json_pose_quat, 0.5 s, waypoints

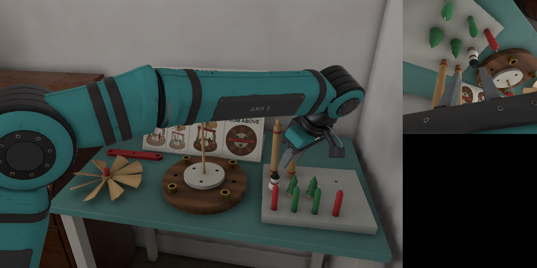R 781 -224 947, 7 39 -92, -98 19 0, 34. Camera 151 -529 1394, 63 61 -48, 68 -73 -4
{"arm": {"position": [0.781, -0.224, 0.947], "rotation": [0.155, -0.624, 0.755, 0.128], "gripper": 0.034}}

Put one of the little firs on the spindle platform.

{"arm": {"position": [0.803, -0.247, 0.903], "rotation": [0.157, -0.658, 0.721, 0.147]}}
